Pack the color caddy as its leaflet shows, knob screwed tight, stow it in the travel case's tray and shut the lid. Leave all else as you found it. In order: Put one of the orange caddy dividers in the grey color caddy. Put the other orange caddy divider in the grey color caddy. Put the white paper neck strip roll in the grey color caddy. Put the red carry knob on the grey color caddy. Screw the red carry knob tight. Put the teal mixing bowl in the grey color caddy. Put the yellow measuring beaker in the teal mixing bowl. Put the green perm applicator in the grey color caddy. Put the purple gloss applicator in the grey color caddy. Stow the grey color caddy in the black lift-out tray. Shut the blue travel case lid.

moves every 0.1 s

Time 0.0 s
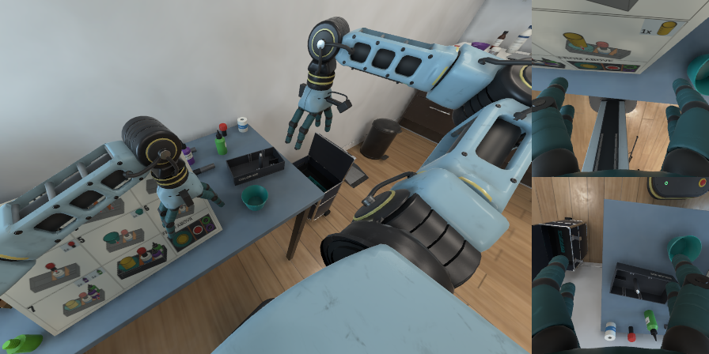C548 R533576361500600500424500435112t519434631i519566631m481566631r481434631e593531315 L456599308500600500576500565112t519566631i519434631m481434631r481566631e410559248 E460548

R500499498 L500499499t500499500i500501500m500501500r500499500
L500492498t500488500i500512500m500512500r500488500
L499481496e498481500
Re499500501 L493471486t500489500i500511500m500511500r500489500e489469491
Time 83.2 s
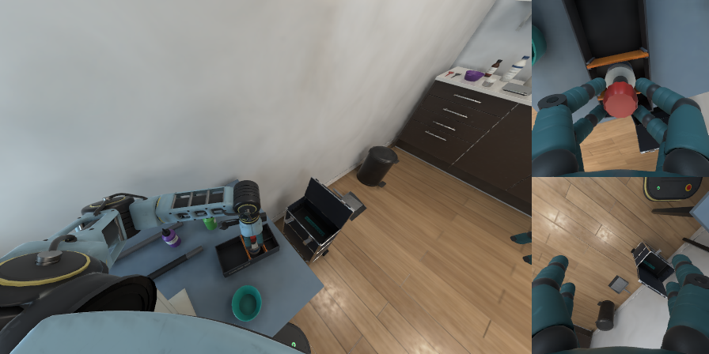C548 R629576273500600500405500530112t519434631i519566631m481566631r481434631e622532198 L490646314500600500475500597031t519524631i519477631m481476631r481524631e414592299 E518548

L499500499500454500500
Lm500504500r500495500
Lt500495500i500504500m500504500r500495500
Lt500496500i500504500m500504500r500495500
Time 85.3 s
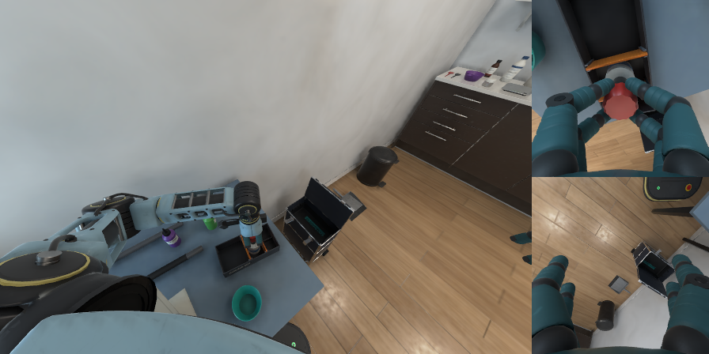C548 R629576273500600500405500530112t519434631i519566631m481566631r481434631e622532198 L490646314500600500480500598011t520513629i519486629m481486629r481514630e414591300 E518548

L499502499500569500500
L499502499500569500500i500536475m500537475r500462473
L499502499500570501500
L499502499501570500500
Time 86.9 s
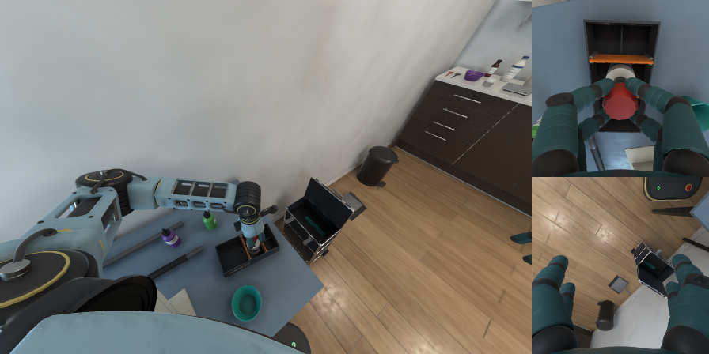C548 R629576273500600500405500530112t519434631i519566631m481566631r481434631e622532198 L490647314499600500543500410010t520512629i519486629m481486629r481514630e415579308 E518548

hold
hold
hold
L499502499500502499500t498474484i500539471m500539471r500459469
L499503499500509499500t498473484i500540470m500540470r500458468
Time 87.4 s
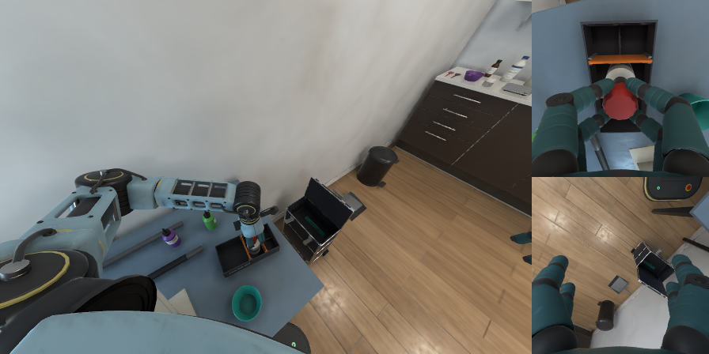C548 R629576273500600500405500530112t519434631i519566631m481566631r481434631e622532198 L490647314500600500541500409010t520512629i519486629m481486629r481514630e415579308 E518548

L499504499500515500500
L499504499500520500500
L499505499500522500500
L499505499500523499500
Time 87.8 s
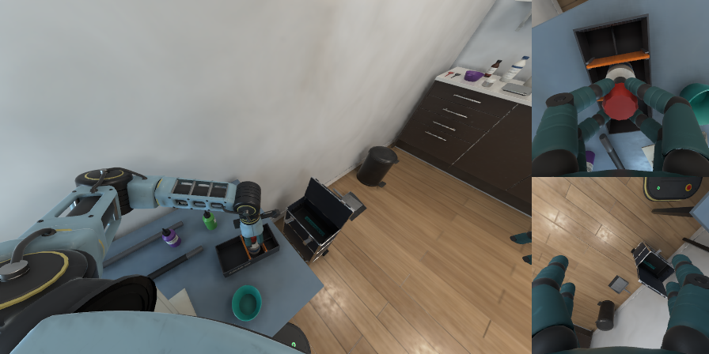C548 R629576273500600500405500530112t519434631i519566631m481566631r481434631e622532198 L490647314499600500524500403010t520512629i519486629m481486629r481514630e415578308 E518548

L499504499500523499500
L499504499500519499500
L499505499500515500500
L499505499500512500500
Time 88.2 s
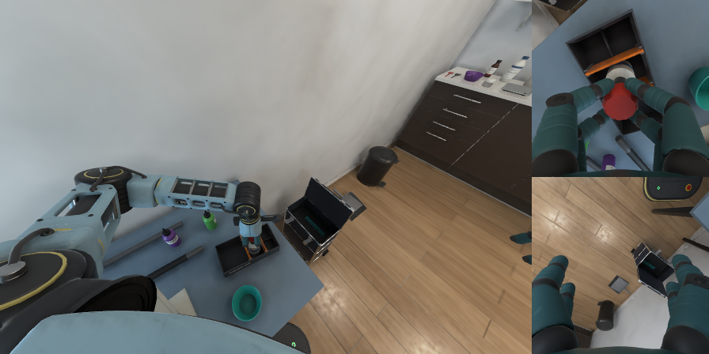C548 R629576273500600500405500530112t519434631i519566631m481566631r481434631e622532198 L490647314500600501503501400010t520512629i519486629m481486629r481514630e415577309 E518548

L499505499500511500500
L499504499499511499500
L499504499499510499500
L499505499499508499500
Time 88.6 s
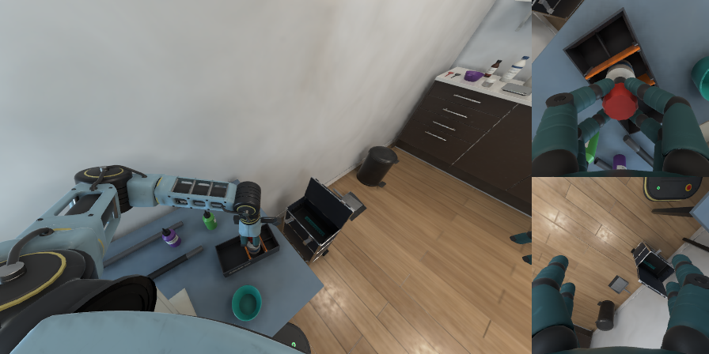C548 R629576273500600500405500530112t519434631i519566631m481566631r481434631e622532198 L490647314500600500492500400010t520512629i519486629m481486629r481514630e415577309 E518548

L499505499500506499500
L499504499500505500500
L499504499500505500500
L499505499
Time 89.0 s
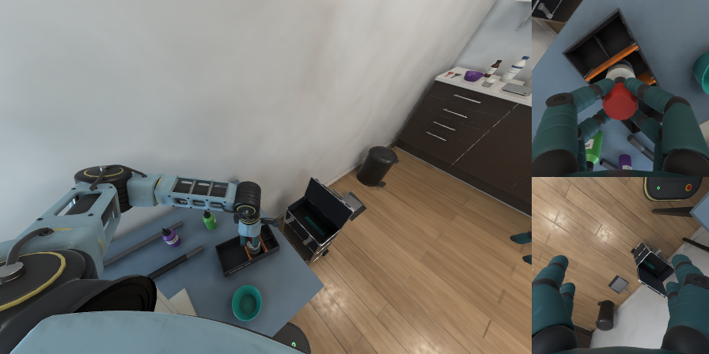C548 R629576273500600500405500530112t519434631i519566631m481566631r481434631e622532198 L490647314500600500487500401010t520512629i519486629m481486629r481514630e415577309 E518548

L499505499500504499500
L499505499500504499500
L499505499500505499500
hold
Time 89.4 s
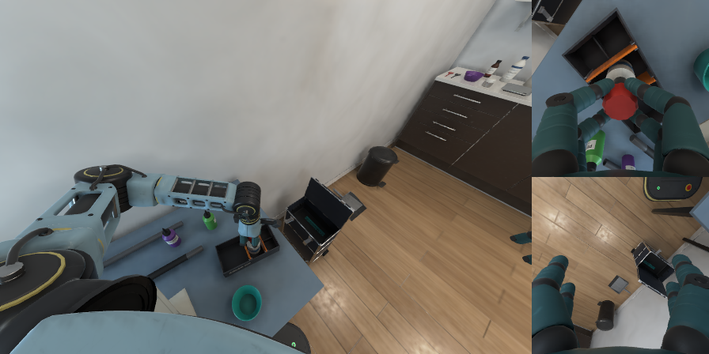C548 R629576273500600500405500530112t519434631i519566631m481566631r481434631e622532198 L490647314500600501484501401010t520512629i519486629m481486629r481514630e415577309 E518548

L499504499499505500500
hold
L499505499500505500500
L499505499500507499500
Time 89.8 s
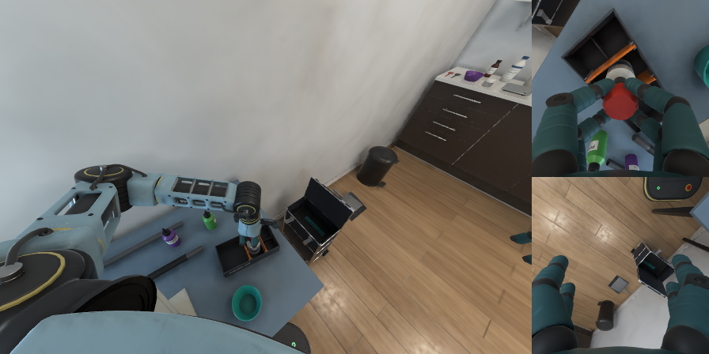C548 R629576273500600500405500530112t519434631i519566631m481566631r481434631e622532198 L490647314500600500480500402010t520512629i519486629m481486629r481514630e415576309 E518548

L499505499500509499500
L499505499500510499500
L499500500500499500500
hold
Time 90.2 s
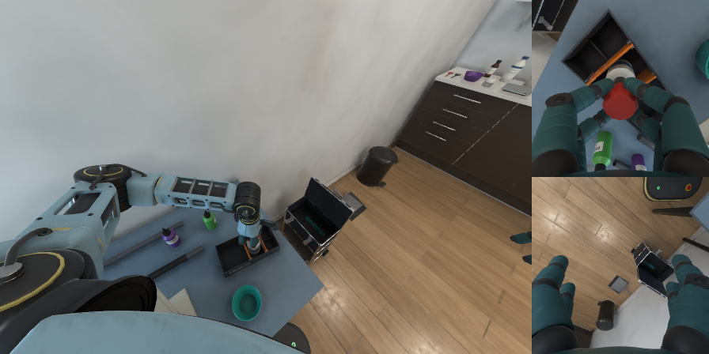C548 R629576273500600500405500530112t519434631i519566631m481566631r481434631e622532198 L490647314500600501474501403009t521511628i519485629m481486629r481514630e415576309 E518548

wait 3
Lt498475484
Lt499481490i500533480m500532480r500466478
L499500500t498496498i500513495m500512495r500487494
Lt498509502i500494501m500494501r500506500
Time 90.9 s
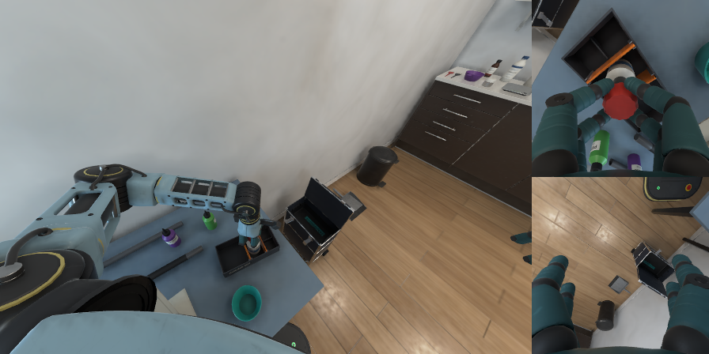C548 R629576273500600500405500530112t519434631i519566631m481566631r481434631e622532198 L490647314500600501478500402011t521512629i519485629m481486629r481515630e415576309 E518548

Lt498512502i500491502m500490502r500509501
L499500499t499511502i500490502m500489502r500509501
Lt499509501i500492501m500490501r500508501
Lt499502501i500497501m500497501r500503501
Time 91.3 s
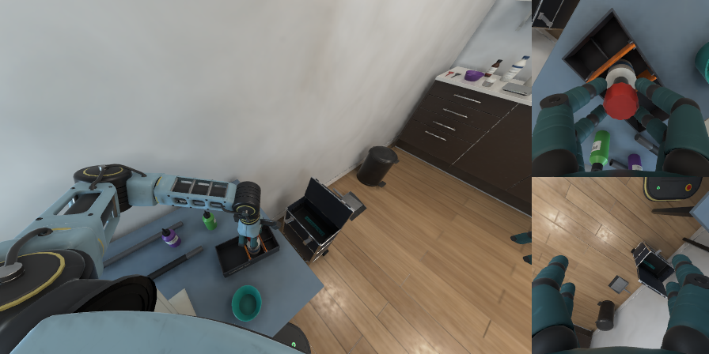C548 R629576273500600500405500530112t519434631i519566631m481566631r481434631e622532198 L490647314500600501478500403032t519525631i519477631m481476631r481524631e415576309 E518548

Lt500499500i500501500r500500501
Li500501500m500502500r500498500
L499498500t500498500
L499490500
L499479499
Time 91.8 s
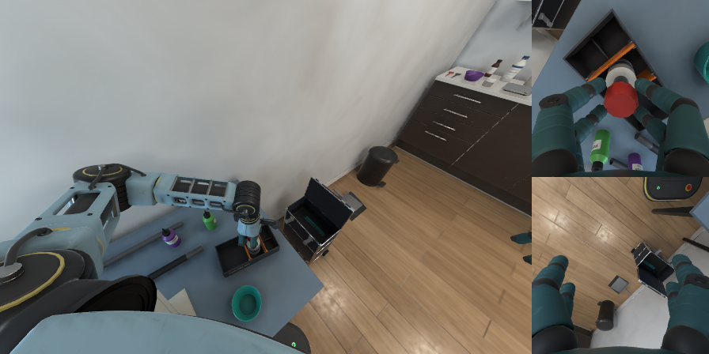C548 R629576273500600500405500530112t519434631i519566631m481566631r481434631e622532198 L490645314500600501478501403030t519523631i519476631m481476631r481523631e415576309 E518548

L499463499
L499450499
L499439499
L499432499
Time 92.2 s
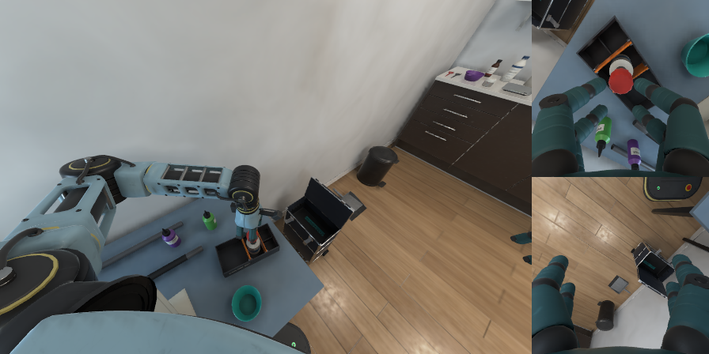C548 R629576273500600500405500530112t519434631i519566631m481566631r481434631e622532198 L490630314500600501478501403030t518523631i519477631m481476631r481523631e413571310 E518548

L499429499
L499428499
L498429499
L498432499499501500500
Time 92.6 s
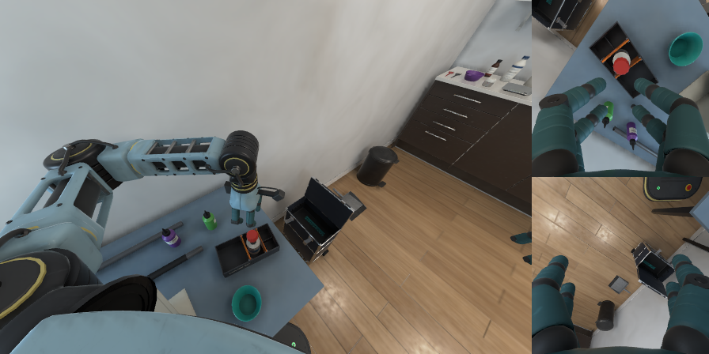C548 R629576273500600500405500530112t519434631i519566631m481566631r481434631e622532198 L490607314501600501478501402030t518523631i519476631m481476631r481523631e413563312 E518548

L499443499
L499456499
L499473499
L499486499
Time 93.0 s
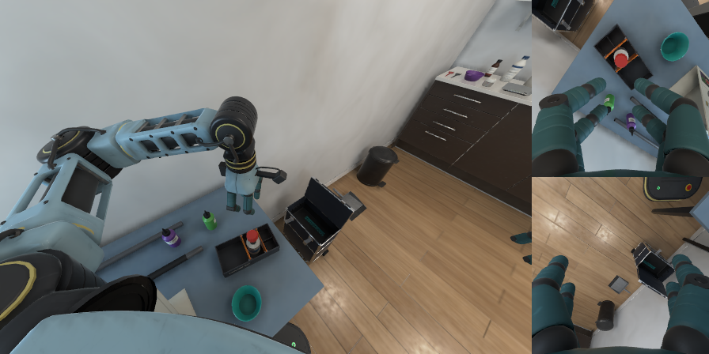C548 R629576273500600500405500530112t519434631i519566631m481566631r481434631e622532198 L490594314501600501477501403030t518523631i519476631m481476631r481523631e415557313 E518548

hold
L499498499
hold
hold
B499500502
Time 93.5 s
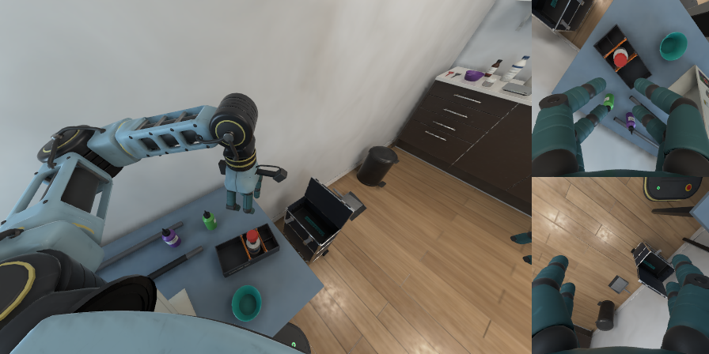C548 R629576273500600500405500530112t519434631i519566631m481566631r481434631e622532198 L490593314500600500477500403030t518523631i519476631m481476631r481523631e415557314 E518548

B497500510
B493501523
B489501536
B485502547
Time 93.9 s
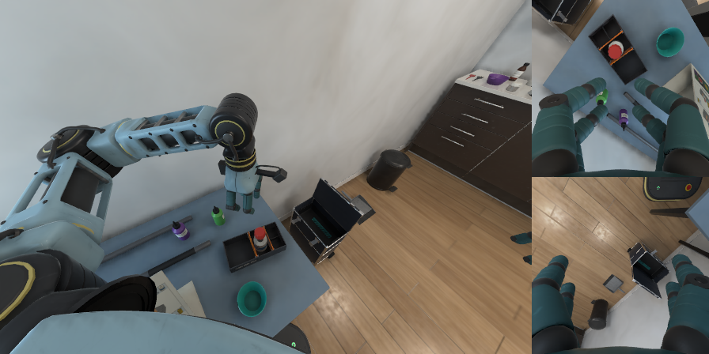C548 R629577273500600500405500530112t519434631i519566631m481566631r481434631e621532197 L489593313500600500477500403030t518523631i519476631m481476631r481523631e414557313 E518548

B482502557
B480502566
B478501573
B476501577
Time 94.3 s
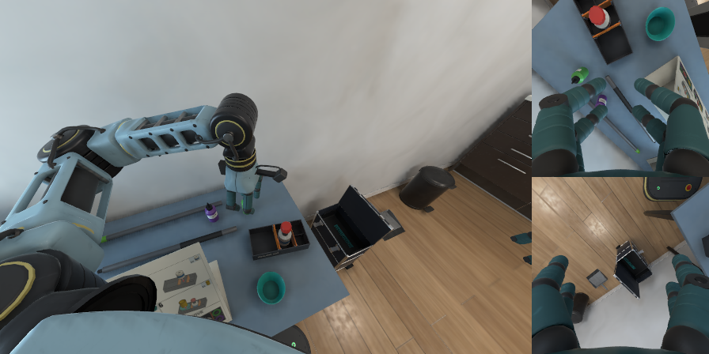C548 R629576273500600500405500530112t519434631i519566631m481566631r481434631e622532197 L490593314500600500477500403030t518523631i519476631m481476631r481523631e415557313 E518548

B475502580
B475502580
B476502578
B478501573
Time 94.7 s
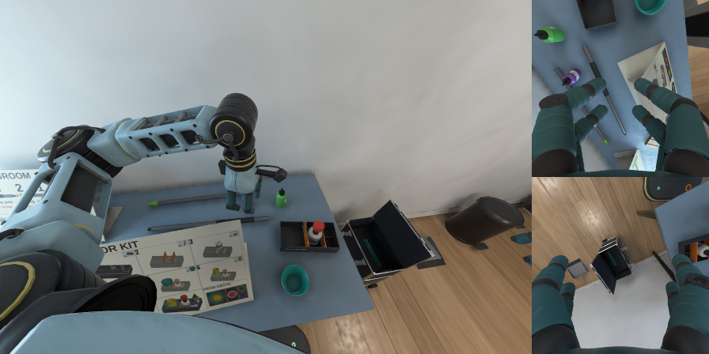C548 R629576273500600500405500530112t519434631i519566631m481566631r481434631e622532195 L490593314501600500477500403030t518523631i519476631m481476631r481523631e419557317 E518548

B480501567
B482501559
B485502549
B488501537
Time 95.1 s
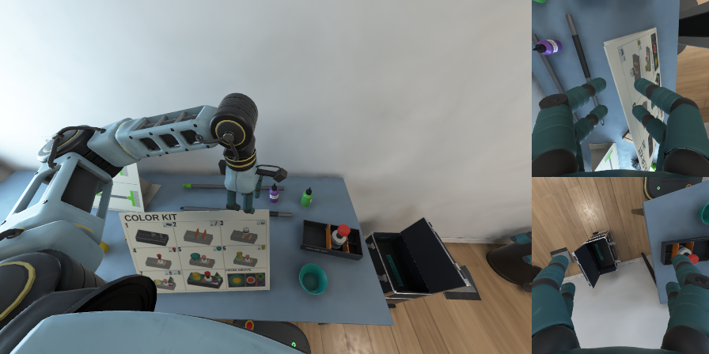C548 R629576273500600500405500530112t519434631i519566631m481566631r481434631e622532197 L490593314501600500477500403030t518523631i519476631m481476631r481523631e417557316 E518548

B492501525
B496501512
hold
hold
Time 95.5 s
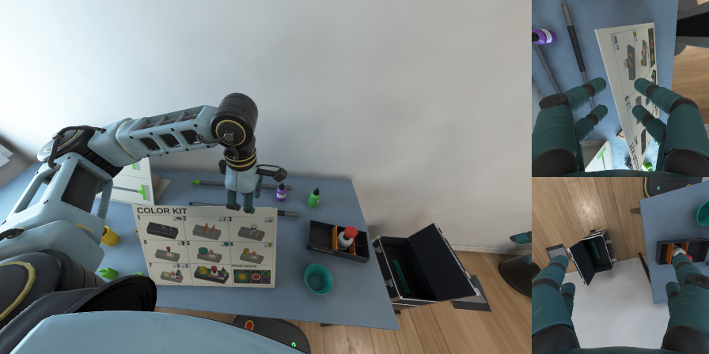C548 R629576273500600500405500530112t519434631i519566631m481566631r481434631e622532198 L490593314501600500477500403030t518523631i519476631m481476631r481523631e415557314 E518548

hold
hold
hold
hold
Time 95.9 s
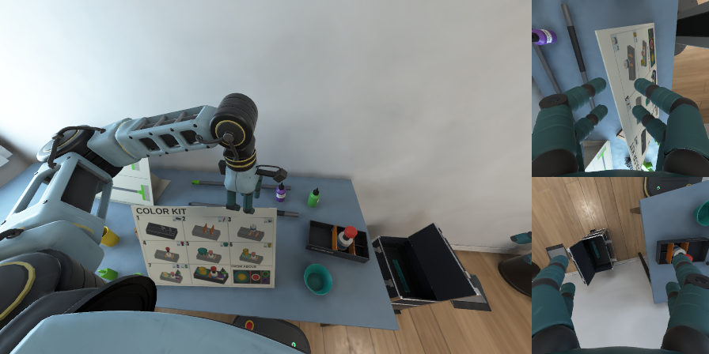C548 R629576273500600500405500530112t519434631i519566631m481566631r481434631e622532198 L490593314500600500477500403030t518523631i519476631m481476631r481523631e415557314 E518548

hold
hold
R490508498500497500500t500505500i500495500m500495500r500505500 L498489499500496500500e499489500
R480517497500494500500 L494478498500491500500e497483500
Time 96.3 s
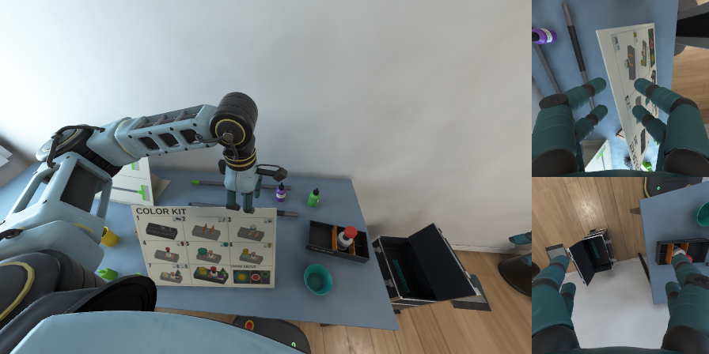C548 R628577273500600500405500530112t519435631i519565631m481565631r481435631e622532197 L490593314500600500478500403030t518523631i519476631m481476631r481523631e415557313 E518548

R467530496500489500500t500505500 L481469497500484500500e484477492
R457540495500486500500t500504500i500496500m500496500r500504500 L465467496500478500500e471482483
R450546496500484500500t500504501i500493502m500493502r500507502 L448473496500475500500
R446549497500482500500t500517502i500474503m500474503r500526503 L437481495499474500500
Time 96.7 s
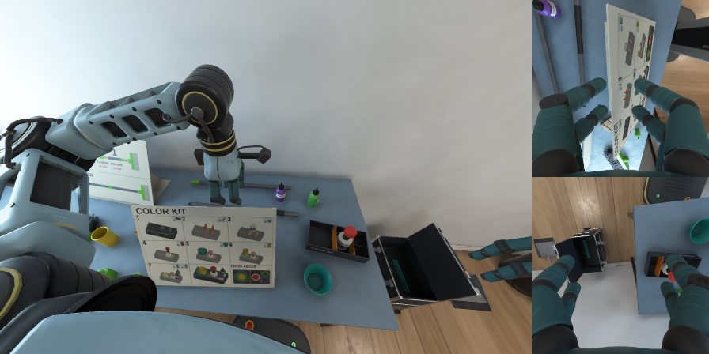C548 R615590272501600499401501515099t519442632i519557632m481557632r481443632e622534196 L479582313501600501501501400030t518523631i519476631m481476631r481523631e407550309 E518548

R444550498500482501500t500505501i500492502m500492502r500508502 L430487495499474501500
R443550500500481501500t500515501i500478501m500478501r500522501 L428490494499474501500
R443550502501480501500t500491498i500513497m500513497r500487497 L429491494499474501500
R444549503501480501500i500513497m500513497r500487497e507598528 L429491493500474501500
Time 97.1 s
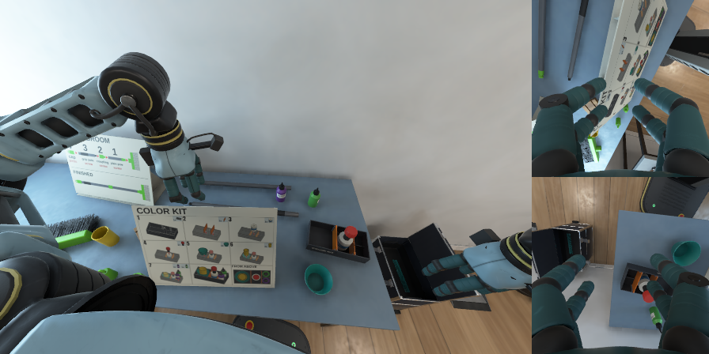C548 R598606273500600499400500493079t519450633i519546634m481546634r481454634e626545201 L457579312501600500529500404030t518523631i519476631m481476631r481523631e390549291 E518548

R444548506501480501500e496606533 L429491493500474501500
R442546508501481500500 L429491493500474501500
R440545511501480500500 L428492492499474501500
R438544513501479500500 L428492493499475501500e488494429
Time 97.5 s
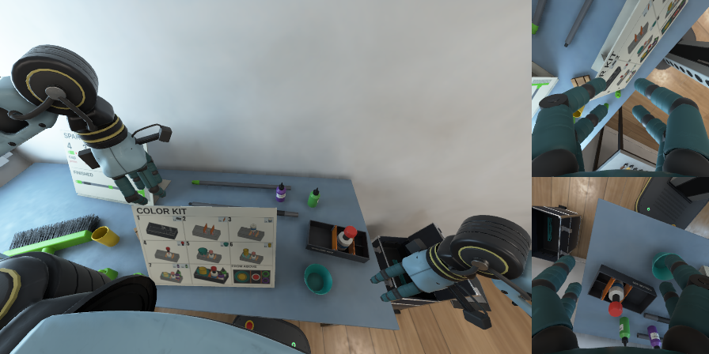C548 R580622275500600499404500472099t519442631i519558631m481558631r481442631e624577212 L435576310501600500555499416030t518523631i519476631m481476631r481523631e380549268 E518548

R439543515501478500500e475551543 L428492493499475501500e495487430
R440543515501478500500e473542542 L429491493500475501500e501477433
R441543514501478500500e471536540 L431491493500475502500e508469438
R442544513500479500500 L436492493500477502500e513463446
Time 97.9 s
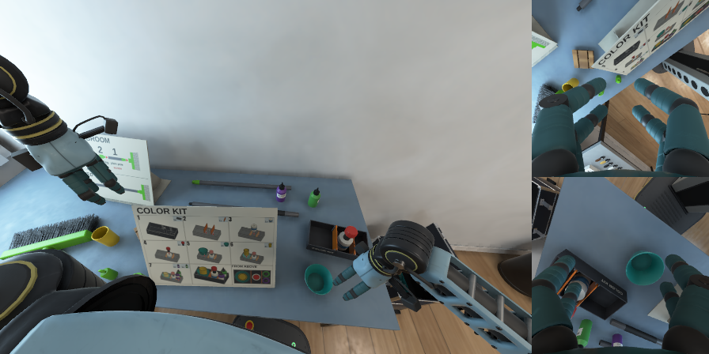C548 R561636280500600499413500450099t519442631i519558631m481558631r481442631e615593225 L414574308502600500575498434030t518523631i519476631m481476631r481523631e380544246 E518548

R444544512500480500500 L450498494500482502500e514466459
R449543511501481501500 L466504496500488502500e511475473
R463539508501486501500 L482506497
R478534505 L492504498
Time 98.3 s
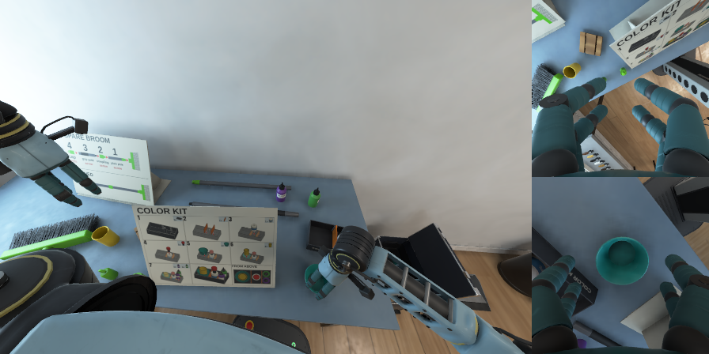C548 R546649284501600499425500434099t519442631i519558631m481558631r481442631e605602235 L403575307501600500583499445030t518523631i519476631m481476631r481523631e383535235 E518548

R491523502
L500500498
hold
hold
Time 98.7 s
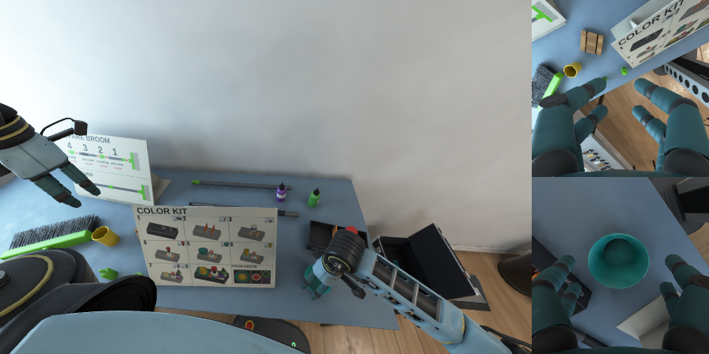C548 R544653284500600500426500433099t519442631i519558631m481558631r481442631e602604235 L402575307500600500583500445030t518523631i519476631m481476631r481523631e383535235 E518548

hold
R501500499500499500500
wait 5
R501500498
L502499498
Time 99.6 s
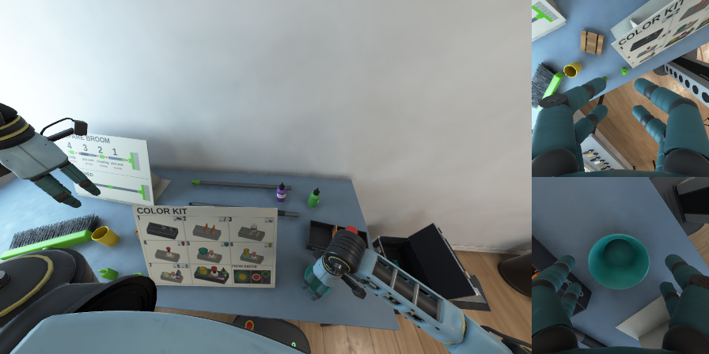C548 R545653284500600500426500433099t519442631i519558631m481558631r481442631e603603235 L402575307500600500583500445030t518523631i519476631m481476631r481523631e383535235 E518548

R501499498
hold
hold
L501499499
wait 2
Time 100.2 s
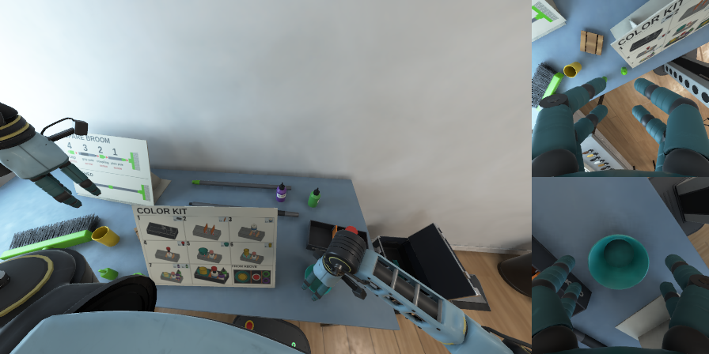C548 R545653284500600500426500433099t519442631i519558631m481558631r481442631e603603235 L403575307500600500583500445030t518523631i519476631m481476631r481523631e383535235 E518548

R501508501t500502500i500498500m500498500r500502500
R501516502t500506501i500492501m500492501r500508501
R501523502t500502500i500498500m500498500r500502500
R501524501t500506501i500491501m500491501r500509501
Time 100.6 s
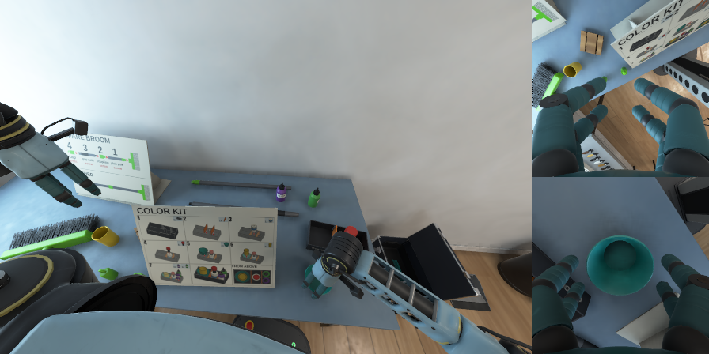C548 R545658285500600499426500433092t519446632i519554632m481554632r481446632e602604235 L403575307500600500583500445030t518523631i519476631m481476631r481523631e383535235 E518548

R500518500t500501500i500499500m500499500r500501500
R500510499501500500500t500506501i500491501m500491501r500509501
Rt500498499i500503499m500503499r500497499
Rt500503499i500498499m500498499r500502499
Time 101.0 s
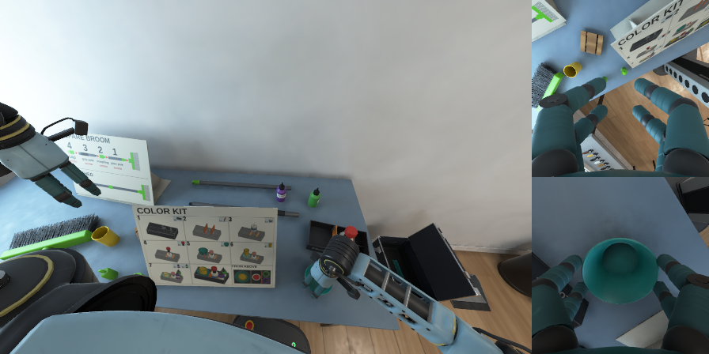C548 R545662285500600500426500433085t519448632i519550632m481550632r481450632e601605234 L403575307500600500583500445030t518523631i519476631m481476631r481523631e383535235 E518548

Rt500509499i500492499m500492499r500496499
Rt500511499
R501499499t500502500i500498500m500498500r500504500
Rt500504500i500492500m500494500r500512500
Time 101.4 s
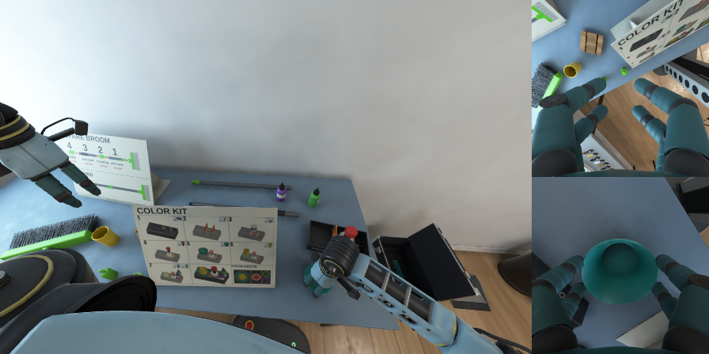C548 R545662285500600500426500433078t519452631i519547631m481546631r481450631e601605234 L403575307500600500583500445030t518523631i519476631m481476631r481523631e383535235 E518548

Rt500509501i500486500m500487500r500519500
Rt500511501i500483500m500484500r500518500
Ri500483500m500484500r500516500
hold
hold
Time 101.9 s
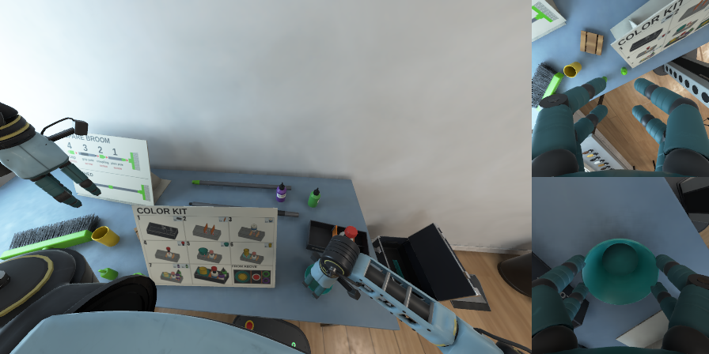C548 R545661285500600500426500433075t519454631i519546631m481545631r481453631e602605234 L403575307500600500583500445030t518523631i519476631m481476631r481523631e383535235 E518548

R501489499
R501476499
R501458499500498500500
R501445501500496500500e509486516
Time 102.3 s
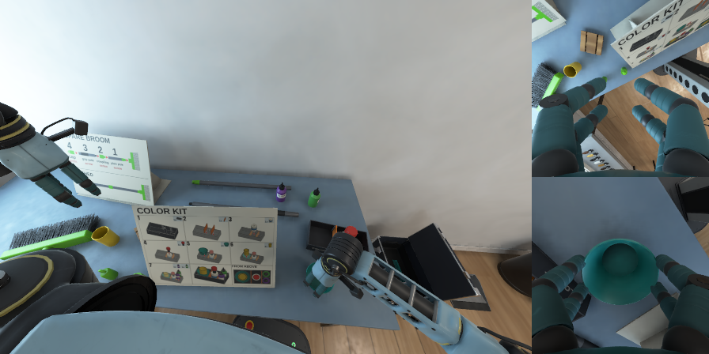C548 R545655285500600500426500432075t519454631i519546631m481545631r481453631e602604235 L403575307500600500583500445030t518523631i519476631m481476631r481523631e383535235 E518548

R504439509500492501500e514474529
R507439520500487500500e515466537
R513449535499482500500e511465540
R517460548499478500500e507463541
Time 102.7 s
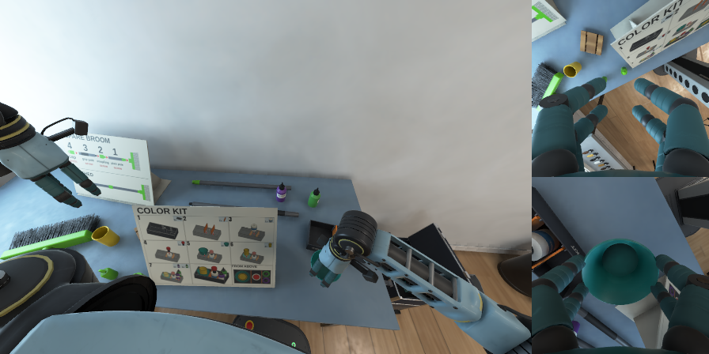C548 R546639289500600501433501426075t519454631i519546631m481545631r481453631e607595245 L403575307500600500583500445030t518523631i519476631m481476631r481523631e383535235 E518548

R520470558499475500500e502466539
R521476563500474500500
R521479562501474500500
R520482558501476500500
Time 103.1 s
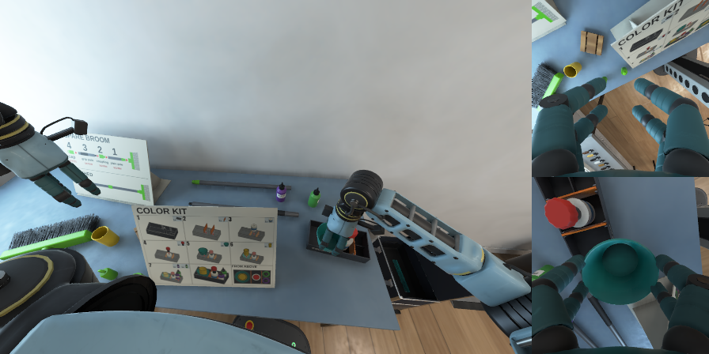C548 R552629309500600499458499409075t519454631i519546631m481545631r481453631e606585256 L403575307500600500583500445030t518523631i519476631m481476631r481523631e383535234 E518548

R516491545501481500500
R511500531501487500500
R506505516
hold
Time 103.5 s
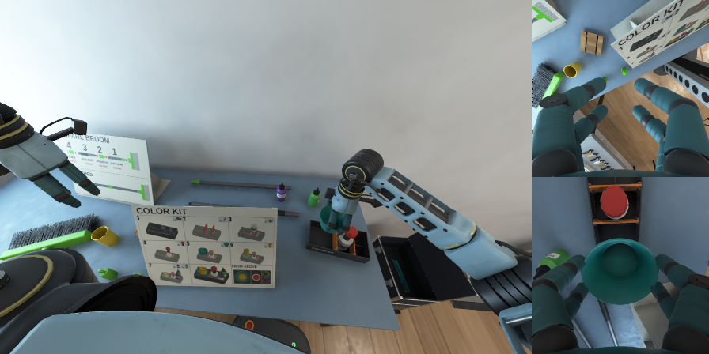C548 R556627321500600499474499403075t519454631i519546631m481545631r481453631e603581262 L403575307500600500583500445030t518523631i519476631m481476631r481523631e383535234 E518548

hold
hold
R501500499
hold
R501501499
